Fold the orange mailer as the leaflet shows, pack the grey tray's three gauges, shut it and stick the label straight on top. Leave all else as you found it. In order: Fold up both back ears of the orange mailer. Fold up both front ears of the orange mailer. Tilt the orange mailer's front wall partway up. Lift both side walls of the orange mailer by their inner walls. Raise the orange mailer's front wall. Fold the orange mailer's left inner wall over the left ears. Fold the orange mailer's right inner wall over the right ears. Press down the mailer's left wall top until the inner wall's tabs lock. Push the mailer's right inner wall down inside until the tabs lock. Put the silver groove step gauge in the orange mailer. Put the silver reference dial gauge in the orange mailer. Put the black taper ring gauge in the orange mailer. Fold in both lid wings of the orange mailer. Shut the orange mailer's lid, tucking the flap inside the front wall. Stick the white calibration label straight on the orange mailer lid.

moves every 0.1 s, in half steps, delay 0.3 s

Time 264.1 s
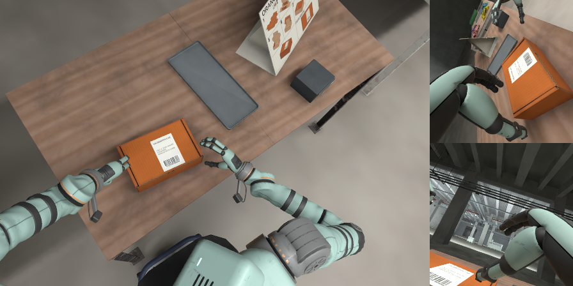C569 R525752339415543530478418553070t513498605i517580605m503580605e628744274 L459744319490597523427508432070t513502604i518420605m503419605e419652249

L596540539500506502500t500495500i500504500m500505500e582532569
L594540537500506502500t500496500i500503500m500501500e583536561
L588544534t501486498i499509499m500504499e578544552
L575546530500504500500t499500500i500501500m500501500
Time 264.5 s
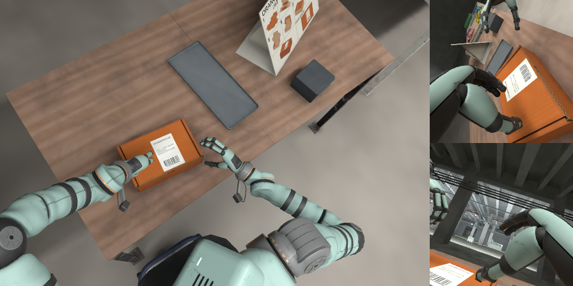C569 R525753339415543530478418553070t513498605i517580605m503580605e627744274 L477752327489597522424506436046t513490604i518433605m503431605e432658265

L551552519t500502500i500498500m500501500
L528552510
L510542503
L502526498
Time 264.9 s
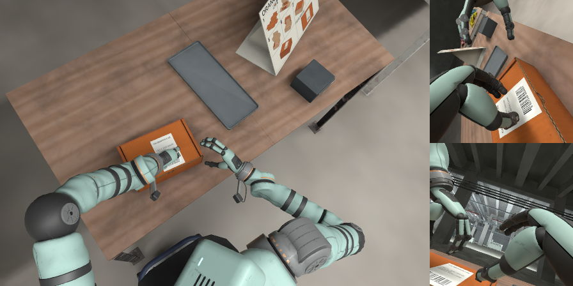C569 R525753338415543530478418553070t513498605i517580605m503580605e627744274 L496762335489597521421504438033t513482604i517438605m503434605e449666276

R499496496 L498512500
L495506505
L493506509
L491506511t500500501
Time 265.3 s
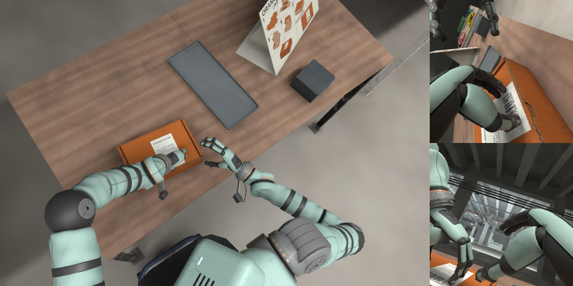C569 R525752339415543530478418553070t513498605i517580605m503580605e627744274 L500771337489597521421505439041t513487604i518434605m503434605e452675279

L491506511t498500501
L491506511t497499501
L493506507
Lt496499500
